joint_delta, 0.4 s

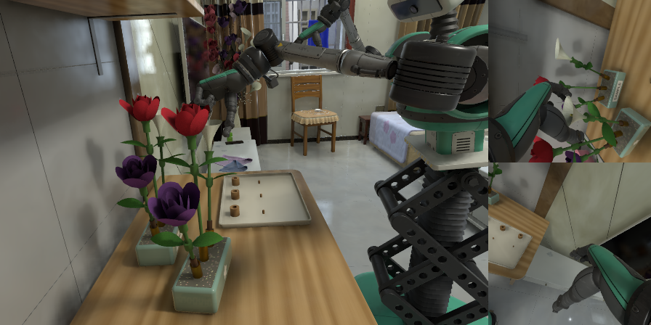R joints 81 73 -29 126 84 -105 44, 402 -279 415, 0 0 -100, 100 0 0, 96, tips 15 -12 123, 21 106 124, 4 106 125, -13 107 122, -28 104 102. L joints 105 59 -87 100 49 -75 18, 615 330 305, 18 56 -81, -97 26 -3, 78, tips 15 -1 125, 24 -93 126, 6 -93 125, -10 -40 66, -21 -39 59. Torso joints 240. Base. Camera 403 986 472, 19 -92 -34, -98 -18 -4

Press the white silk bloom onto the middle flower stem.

L504497504499504493497501t500500500i500500500m500500500r500500500l500500500 B500500500
